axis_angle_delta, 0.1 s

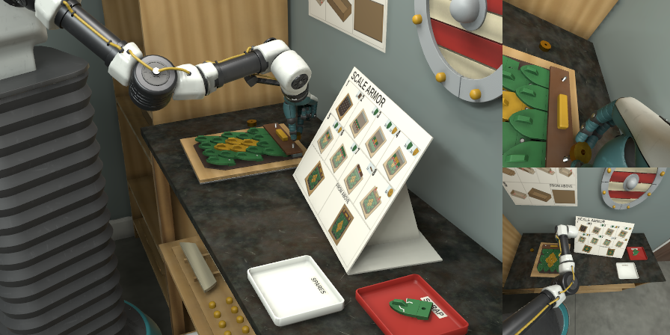R 471 -509 72, 1 -1 -100, 84 54 0, 20, tips 15 28 124, 23 62 125, 6 64 125, -10 43 56, -22 42 51. Base. Camera -675 -1574 748, 61 66 -44, 72 -70 -4

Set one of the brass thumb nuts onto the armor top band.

position: -0.9 0.1 -0.6; rotation: 0.08 0.11 0.99 4.0; gripper: 0.5; thumb: 0.1 1.2 -0.3; index: -0.1 -0.6 -0.2; middle: 0.0 -0.5 -0.2; ring: 0.0 0.0 0.0; little: 0.0 0.0 0.0
base: 0.0 0.0 0.0
